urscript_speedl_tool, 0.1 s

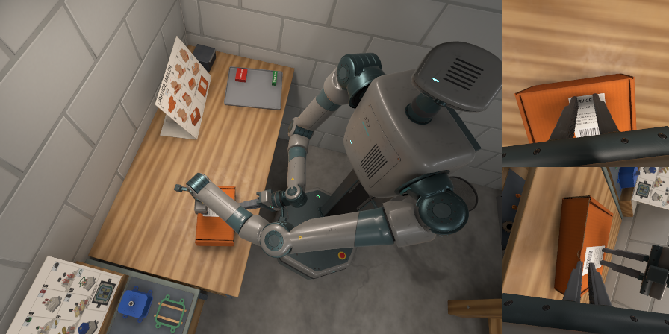R 1 1221 389, -84 54 0, -54 -84 0, 12. L -145 1236 389, -1 100 0, 0 0 100, 32. Base. Camera 1329, 4 90 43, 100 -4 0

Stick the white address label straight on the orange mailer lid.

speedl(in_tool([-0.003, -0.058, 0.090, 0.04, -0.04, 0.01]), a=5) # right
rq_move(231) # right
speedl(in_tool([-0.008, -0.001, -0.001, 0.00, 0.00, 0.00]), a=5) # left
rq_move(192) # left
set_base([0.000, 0.000, 0.00])
